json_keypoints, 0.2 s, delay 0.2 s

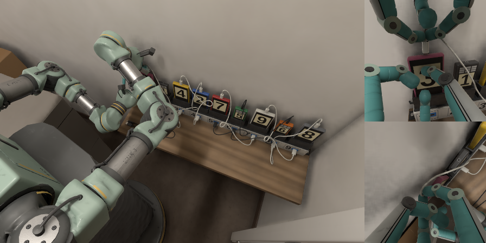R 594 94 1029, 49 7 -87, -84 -22 -49, 12, tips 0 28 99, 7 -1 140, -7 -1 140. L 571 97 968, 100 9 0, 8 -90 42, 10, tips 0 0 147, 16 -10 108, -17 -10 109. Base. Camera 197 -426 1705, 36 31 -88, 58 -81 -5
{"right": {"points": [536.0, 85.6, 1133.2, 608.1, 98.0, 1036.7, 580.6, 91.0, 1020.8], "thumb": [0.0, 28.0, 99.2], "index": [7.5, -0.9, 139.9], "middle": [-7.2, -0.8, 140.0]}, "left": {"points": [451.8, 86.8, 968.2, 572.6, 83.8, 974.3, 570.1, 110.9, 961.7], "thumb": [0.0, -0.4, 146.6], "index": [16.4, -9.5, 108.4], "middle": [-17.0, -10.1, 108.6]}, "base": [0.0, 0.0, 0.000]}

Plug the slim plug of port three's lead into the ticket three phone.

{"right": {"points": [535.6, 86.0, 1123.5, 602.1, 96.8, 1023.7, 585.0, 92.4, 1013.9], "thumb": [0.0, 27.9, 100.1], "index": [-2.6, 0.4, 135.7], "middle": [2.6, -0.1, 135.8]}, "left": {"points": [456.2, 88.3, 968.6, 577.1, 83.6, 975.6, 574.4, 114.2, 961.3], "thumb": [0.0, 6.6, 149.6], "index": [16.5, -9.8, 108.9], "middle": [-16.9, -10.0, 108.5]}, "base": [0.1, 0.0, 0.000]}
